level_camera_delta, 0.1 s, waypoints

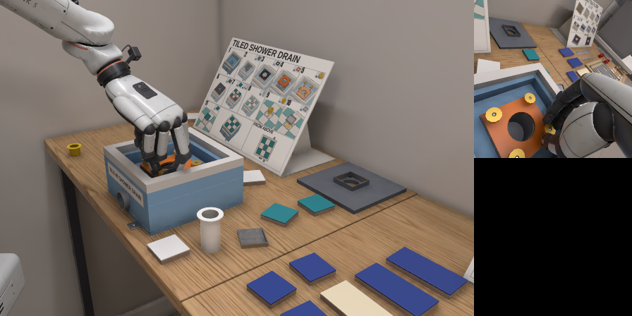R -147 394 829, 1 100 2, 90 0 -44, 14, tips 20 50 176, 34 84 178, 10 85 178, -14 61 79, -31 59 73. Base. Camera 492, 0 41 91, 100 -1 0

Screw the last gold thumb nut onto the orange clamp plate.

R500502499499554502486t503518495i499491497m499494497r500500500l501499501 B500500500
